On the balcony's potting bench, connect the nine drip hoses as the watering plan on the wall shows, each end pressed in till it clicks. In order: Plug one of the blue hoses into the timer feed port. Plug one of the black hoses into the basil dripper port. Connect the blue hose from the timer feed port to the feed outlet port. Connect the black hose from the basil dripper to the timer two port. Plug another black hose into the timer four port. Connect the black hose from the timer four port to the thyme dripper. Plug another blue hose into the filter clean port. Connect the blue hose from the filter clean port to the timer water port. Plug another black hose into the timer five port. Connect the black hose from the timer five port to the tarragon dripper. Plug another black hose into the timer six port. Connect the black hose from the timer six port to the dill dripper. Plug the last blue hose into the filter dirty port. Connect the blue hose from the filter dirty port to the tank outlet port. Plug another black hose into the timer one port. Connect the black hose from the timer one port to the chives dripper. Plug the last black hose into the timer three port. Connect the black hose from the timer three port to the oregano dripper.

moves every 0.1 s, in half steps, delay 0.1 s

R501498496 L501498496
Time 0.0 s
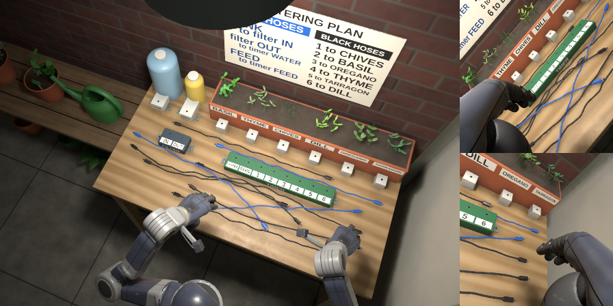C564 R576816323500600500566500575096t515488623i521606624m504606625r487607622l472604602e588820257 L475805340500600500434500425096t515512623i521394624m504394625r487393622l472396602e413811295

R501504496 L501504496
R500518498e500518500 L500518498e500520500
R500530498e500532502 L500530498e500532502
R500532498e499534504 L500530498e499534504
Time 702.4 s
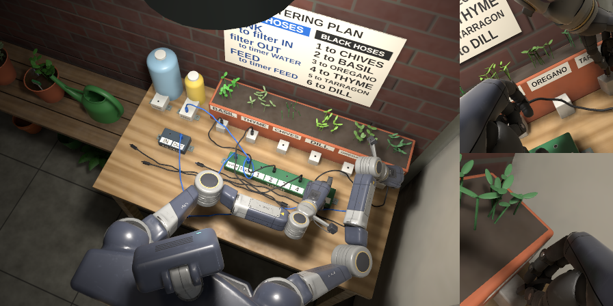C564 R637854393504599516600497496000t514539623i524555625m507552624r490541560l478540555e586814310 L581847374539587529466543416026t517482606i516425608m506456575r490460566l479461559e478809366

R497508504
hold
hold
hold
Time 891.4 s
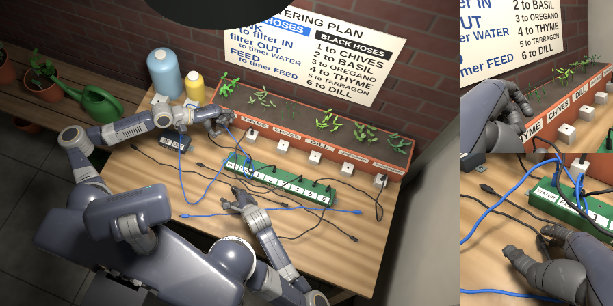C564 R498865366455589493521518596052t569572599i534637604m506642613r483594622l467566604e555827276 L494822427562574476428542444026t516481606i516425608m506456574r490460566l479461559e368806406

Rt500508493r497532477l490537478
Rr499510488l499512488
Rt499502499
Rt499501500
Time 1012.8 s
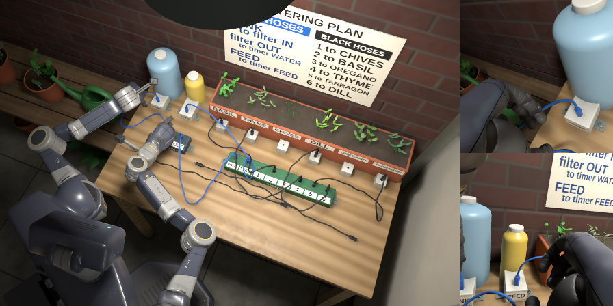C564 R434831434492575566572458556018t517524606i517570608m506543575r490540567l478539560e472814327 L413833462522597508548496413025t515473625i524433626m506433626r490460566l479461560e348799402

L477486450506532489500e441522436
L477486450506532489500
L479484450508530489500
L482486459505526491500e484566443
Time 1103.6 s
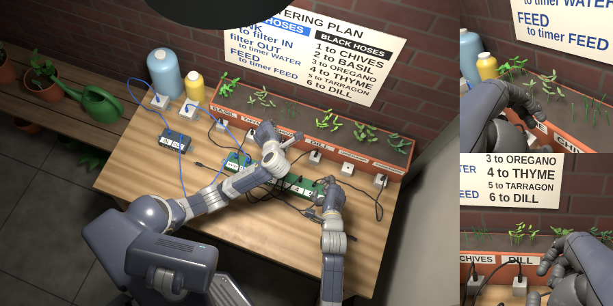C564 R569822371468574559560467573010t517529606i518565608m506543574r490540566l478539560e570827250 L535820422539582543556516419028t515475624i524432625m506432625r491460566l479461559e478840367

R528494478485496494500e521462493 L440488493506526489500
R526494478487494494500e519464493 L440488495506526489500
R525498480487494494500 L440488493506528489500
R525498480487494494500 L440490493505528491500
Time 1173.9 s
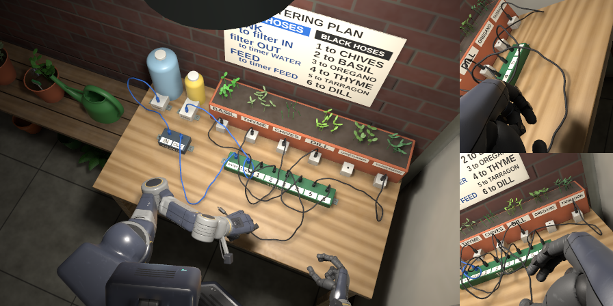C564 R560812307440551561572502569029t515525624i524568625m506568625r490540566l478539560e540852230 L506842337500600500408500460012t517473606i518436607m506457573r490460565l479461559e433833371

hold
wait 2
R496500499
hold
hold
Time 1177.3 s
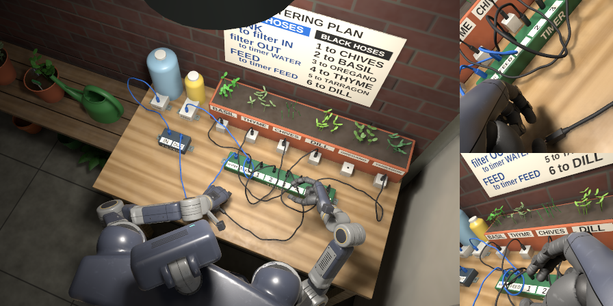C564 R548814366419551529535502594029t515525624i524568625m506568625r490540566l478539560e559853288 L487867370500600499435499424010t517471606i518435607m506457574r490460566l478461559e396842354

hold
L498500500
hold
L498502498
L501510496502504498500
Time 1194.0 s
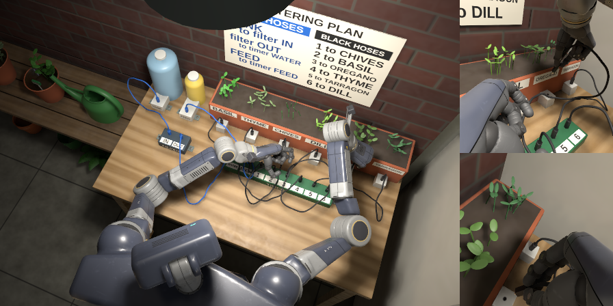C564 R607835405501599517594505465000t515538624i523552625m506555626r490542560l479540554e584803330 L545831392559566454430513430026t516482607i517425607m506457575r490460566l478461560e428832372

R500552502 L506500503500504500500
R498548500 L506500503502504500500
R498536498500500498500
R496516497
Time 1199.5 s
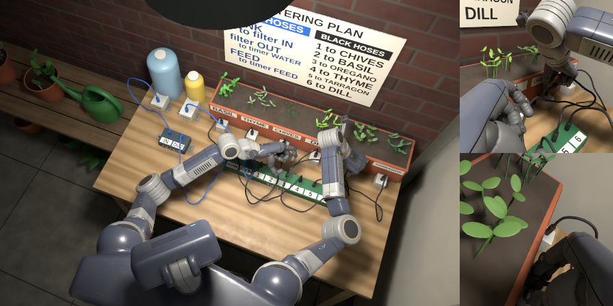C564 R608855407503599515593503463000t516538624i524551625m506556626r490542560l478540555e580811331 L547831393558566452428514432026t516482607i517425607m506457575r490460566l478461560e431831373

hold
hold
hold
hold
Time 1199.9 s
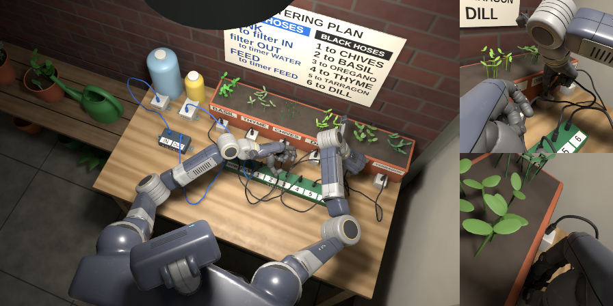C564 R608855407503599515593503463001t516538624i524551625m506556626r490542560l478540555e580811331 L547831393558566452428514432026t516482607i517425607m506457575r490460566l478461560e431831373

hold
hold
R501530496
R501544494t499508498i499498499m500495498l501500499
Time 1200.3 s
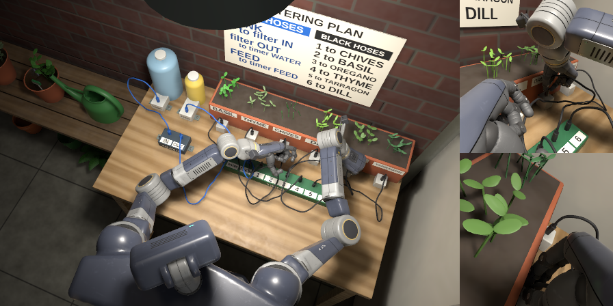C564 R608856407503599515593503463001t516538624i524551625m506556626r490542560l478540555e580811331 L547831393558566452428514432026t516482607i517425607m506457575r490460566l478461560e431831373

R501538494r500500499
R499536496i499498499r500500498
Rl500501499
Rr500501499
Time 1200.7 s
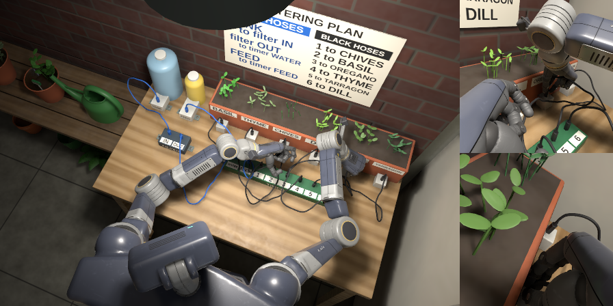C564 R608856407504599516593503463001t516538625i523551625m507556626r490542559l479540554e580812330 L546831393558566452428514432026t516482607i517425607m506457575r490460566l478461560e431830373

hold
hold
R498520498r500500499
R496504497t499510497
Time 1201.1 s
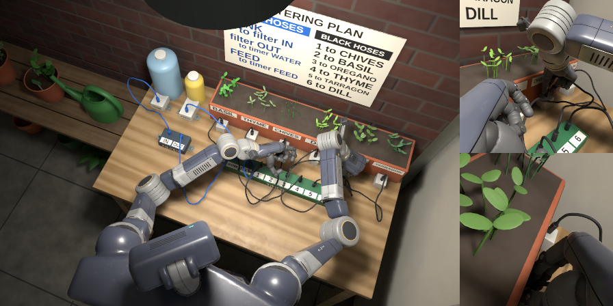C564 R608858407503599516593503463004t517535625i524553625m507556626r490542558l478541553e580812331 L547832394558566452428514432026t516482607i517425607m506457575r490460566l478461560e431831373

R496480497t499509497m499496498e503486505
R496474497500500500500m499496498r500500501e503482505
R496476497t499508498l500499501
Rt499507498
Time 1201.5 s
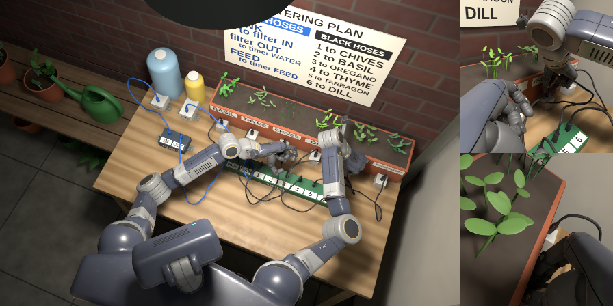C564 R608855407502599515593504463000t516538625i523550624m506556626r490542558l478541553e581810331 L547831394558567452428514432026t516482607i517425607m506457575r490460566l478461560e431831373

R497498495i500500501r500499501
hold
Rl501500501
Rm500496499r500500501
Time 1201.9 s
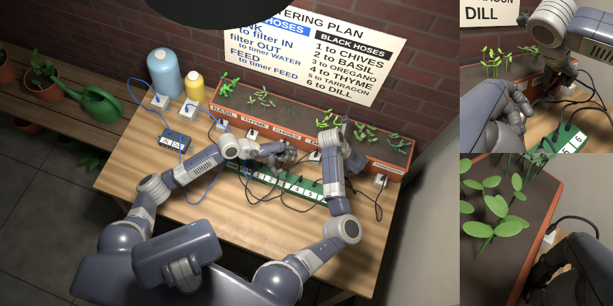C564 R608855407502599515593504463000t516538625i523550625m506556626r490541559l478540554e581810331 L547832394558566452428514432026t516482607i517425607m506457575r490460566l478461560e430831373

R498498498t499501499i501503500m500500499r500500502l501500502
Rt499494500i502513501m500506500r500500503l500500503
Rt498490500i501517501m500511500r499500504
Rt499490500i500513500
Rm500506500r500500502l500500502
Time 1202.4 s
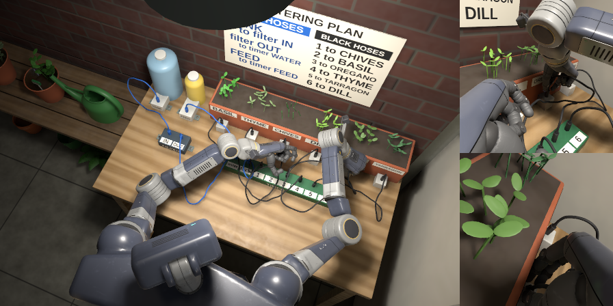C564 R608855407502599514593504462017t515531625i524564626m506563625r490541563l478540557e581810331 L547832394558566452428514432026t516482607i517425607m506457575r490460566l478461560e431831373

R496494499r500500502
R496474499
R496454497r500499501l500499501
R497440493
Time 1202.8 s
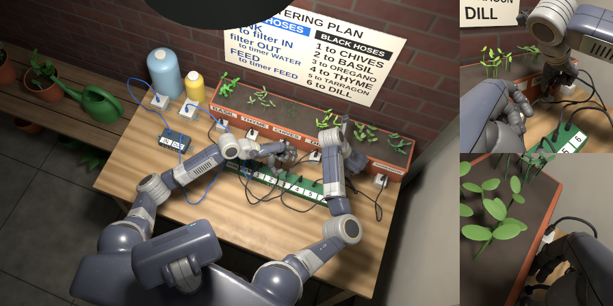C564 R608853407502599514593504463025t515527624i524567626m506567625r490541566l478540559e581809331 L547832394558566452428514432026t516482607i517425607m506457575r490460566l478461560e431831373

R495436491r500499500
R493438491l501500500
R493448491l501500500e508470503
R495468493e503482505
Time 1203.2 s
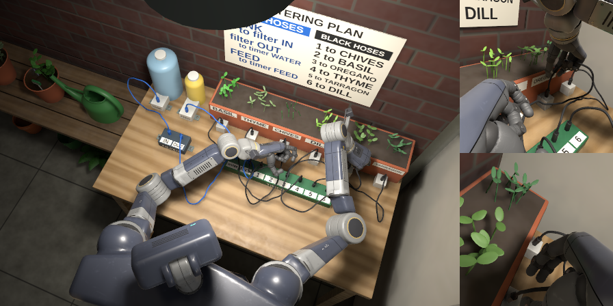C564 R607839405502599515593504463025t515527624i524567626m506567625r490540566l478539560e583803331 L547832394558566452428514432026t516482607i517425607m506457575r490460566l478461560e431831373

Re499494504
hold
R498496498
hold
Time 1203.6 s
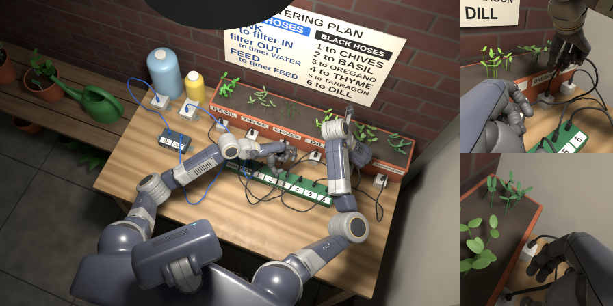C564 R607836405502599515593504463025t515527624i524567626m506567625r490540567l479539560e584802331 L547832394558566452428514432026t516482607i517425607m506457575r490460566l478461560e431831373

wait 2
Rt500497501i500504501m500501500
Rt499487502i500515502m500510501r500498508l501499503
Rt500474501i498528501m499523502r499506533l501497519
Rt500467498i497531498m498532501r497539553l498517543
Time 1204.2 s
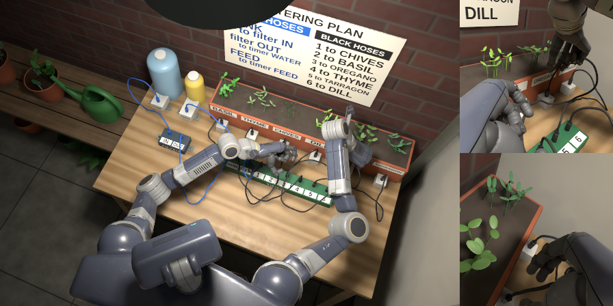C564 R607836405502599515593504463034t515523625i524572627m506569626r490539568l479539560e584802331 L547832394558566452428514432026t516482607i517425607m506457575r490460566l478461560e431831373

Rt501474497i497523497m498529499r498563544l493552543
Rt500485497i499512497r499558520l492565521
Rr500527502l495544501
Rm500502499r500512498l499520493
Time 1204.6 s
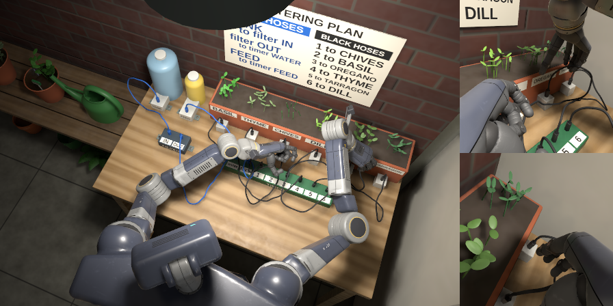C564 R607836405502599515593504463096t515489624i521605625m504604626r488595624l473584609e584802331 L547832394558566452428514432026t516482607i517425607m506457575r490460566l478461560e431831373

Rl500507496
hold
hold
hold
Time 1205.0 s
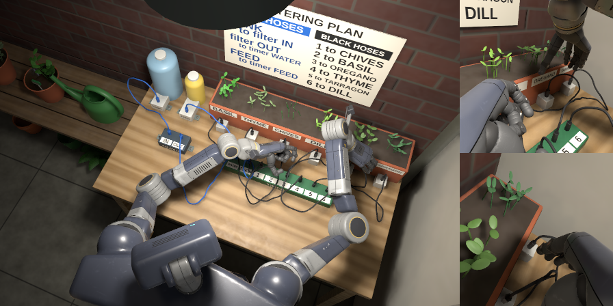C564 R607836405502599515593504463096t515488623i521606624m504606625r487606622l473601604e584802331 L547832394558566452428514432026t516482607i517425607m506457575r490460566l478461560e431831373

hold
R498466500 L496468497
R496434497 L494440497
R493414495500498500500 L478426497502498502500e492464525
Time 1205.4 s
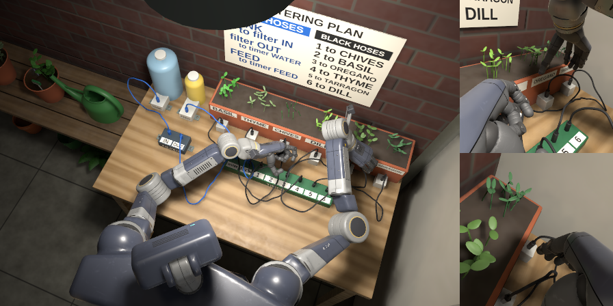C564 R607834405502599515593504463096t515488623i521606624m504606625r487606622l473601604e584801331 L547829394558566452428514432026t516482607i517425607m506457575r490460566l478461560e431830373

R489412490502492500500 L458426498501494504500e476464525
R477428476504482501500 L431446500501488506500
R467454465506472501500 L413472499501484508500
R464476460506466501500e532510448 L403486497500482510500
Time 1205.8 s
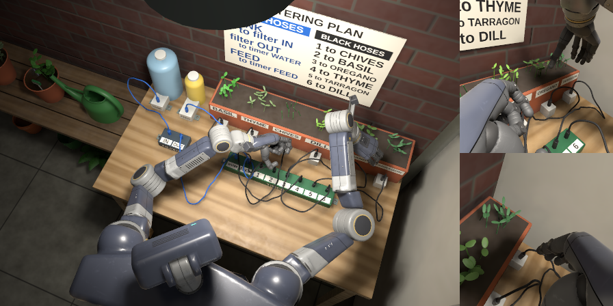C564 R604815402500599517596505472096t515488623i521606624m504606625r487606622l473601604e588794327 L536814394558569457432512427026t516482607i517425607m506457575r490460566l478461560e422824377

R464488460506464501500e531510446 L401492499500482512500
R464494458506464503500e529506442 L401496501502482512500
R464496460506464503500e527498439 L401496501502484512500
R462496460506464501500e526494435 L401494499500484512500
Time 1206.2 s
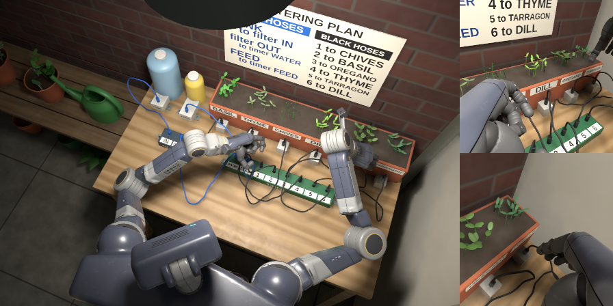C564 R596813393494598521600506499096t515488623i521606624m504606625r487606622l473601604e595795314 L515813394558574466443508418026t516482607i517425607m506457575r490460566l478461560e408826374

R462494458506466501500e522492437 L401494499500482512500
R462494458506466503500e518492438 L401494499502482512500
R464494460506464503500e513504441 L401496499502482512500
R464494460506464501500e508518445 L401496501502482512500
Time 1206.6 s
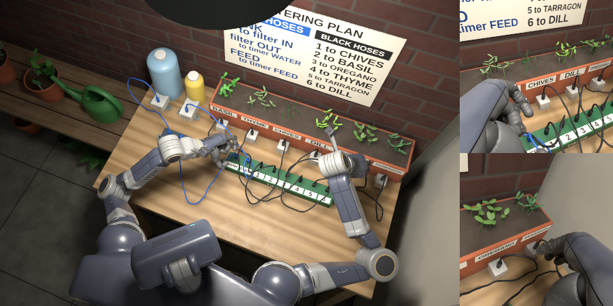C564 R589812385488597523597506523096t515488623i521606624m504606625r488606622l473601604e599794303 L496812394555579474453504412026t516482607i517425607m506457575r490460566l478461560e398826370

R464494460506466501500e504524450 L401494501502484512500
R464496460506466503500e499528453 L401494499500484512500
R464496460506464503500e497530453 L401494499500482512500
R464494460506464501500e497530451 L403494499502482512500
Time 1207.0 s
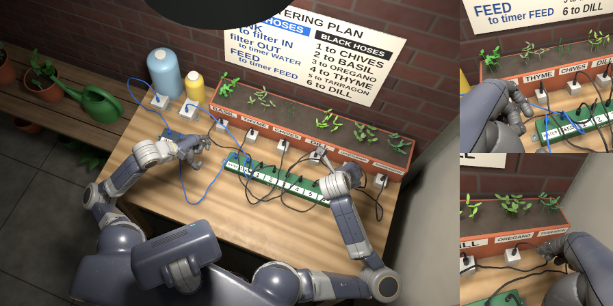C564 R581811377481595523587506549096t515488623i521606624m504606625r488606622l473601604e600799291 L474811394551584482465502406026t516482607i517425607m506457575r490460566l478461560e386826363

R466494460506464501500 L403496499502482512500
R466494460506464503500 L403494499500482512500e455492461
R464496460506466503500 L403494501500482512500e456490457
R463496462508466501500 L405494502502484512500e449482450
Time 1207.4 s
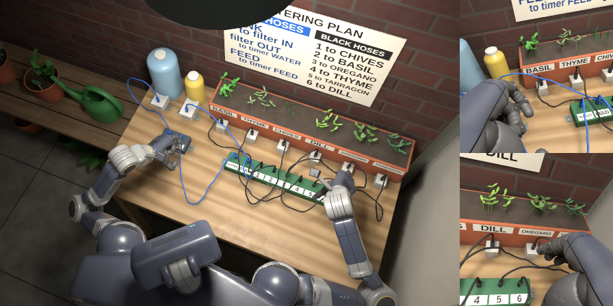C564 R573810368474594521570504571096t515488623i521606624m504606625r488606622l473601604e598805280 L452810395546588490479500402026t516482607i517425607m506457575r490460566l478461560e376825354

R465496462506466501500 L409494500502484510500e446476445
R471496467504470503500 L423496498501486508500e461482454
R479496477504478503500 L444498497501490508500e473484466
R490498488 L472498500e483486481
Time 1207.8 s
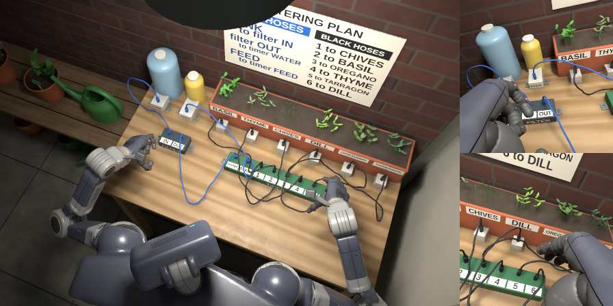C564 R565809360468593518550501586096t515488623i521606624m504606625r488606622l473601604e595812273 L432809395540592497491500400026t516482607i517425607m506457575r490460566l478461560e366821343

R497500495500498500500 L492498501500498502500
hold
hold
hold
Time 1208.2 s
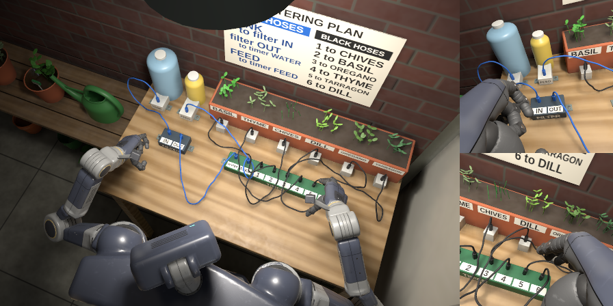C564 R564809359467593517546500589096t515488623i521606624m504606625r488606622l473601604e595813272 L428809395537593498494500400026t516482607i517425607m506457575r490460566l478461560e363819340

hold
R501500496
hold
hold
hold
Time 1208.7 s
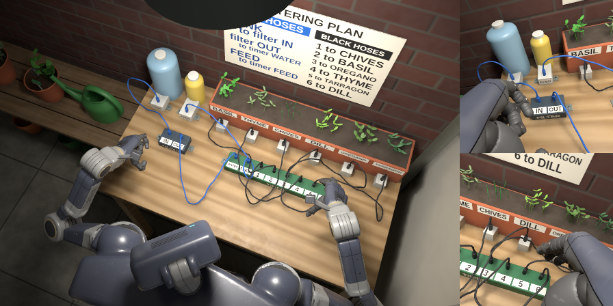C564 R564809358467593517546500589096t515488623i521606624m504606625r487606622l473601604e595813272 L428809395537593498494500400026t516482607i517425607m506457575r490460566l478461560e363819340

hold
hold
hold
hold
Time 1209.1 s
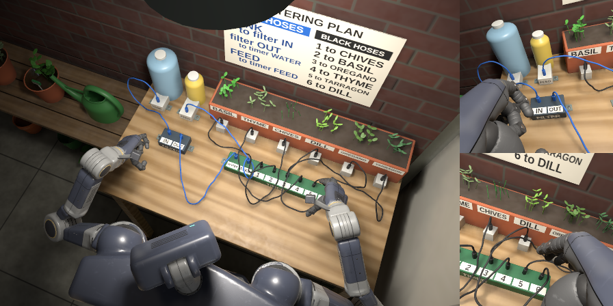C564 R564809358467593517546500589096t515488623i521606624m504606625r488606622l473601604e595813272 L428809395537593498494500400026t516482607i517425607m506457575r490460566l478461560e363819340

hold
hold
hold
hold
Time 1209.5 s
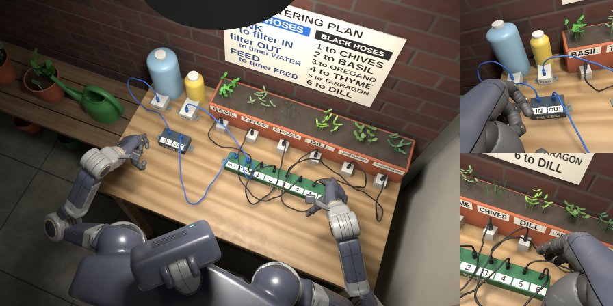C564 R564809358467593517546500589096t515488623i521606624m504606625r488606622l473601604e595813272 L428809395537593498494500400026t516482607i517425607m506457575r490460566l478461560e363819340

done
